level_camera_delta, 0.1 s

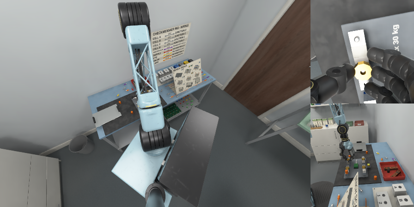R -130 883 620, 0 100 0, -30 0 95, 23, tips 0 -23 176, 30 15 177, 0 23 178, -30 15 177. Base. Camera 967, 0 82 57, 100 0 0

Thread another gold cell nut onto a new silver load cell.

R499501499500559500485t500506498i500500500m500488496r500500500 B500500500
